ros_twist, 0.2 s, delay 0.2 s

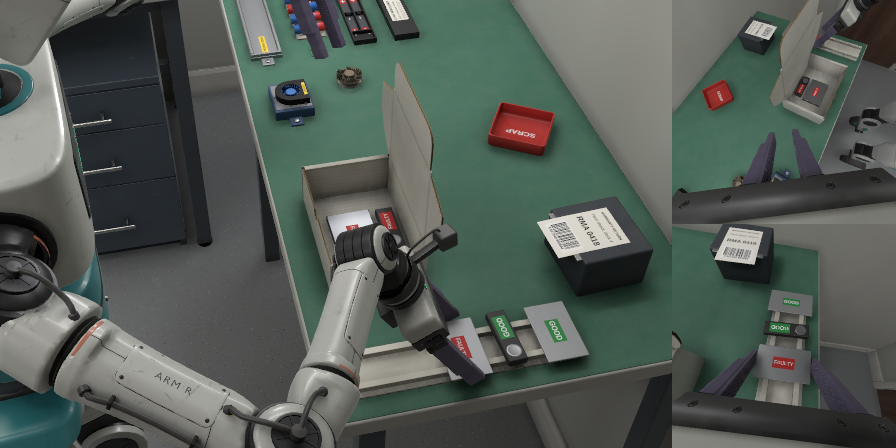R 586 -201 30, 54 -5 -84, -10 -100 0, 99. L 552 282 216, 22 -39 -89, -87 -50 0, 30. Base. Camera 179 -897 1061, 22 67 -71, 95 -31 0

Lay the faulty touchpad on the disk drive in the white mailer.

right_twist: {linear: {x: -0.016, y: 0.000, z: 0.039}, angular: {x: 0.00, y: 0.00, z: 0.00}}
right_gripper: {position: 0.080}
left_twist: {linear: {x: 0.000, y: 0.000, z: 0.000}, angular: {x: 0.00, y: 0.00, z: 0.00}}
left_gripper: {position: 0.030}
cmd_vel: {linear: {x: 0.000, y: 0.000}, angular: {z: 0.00}}
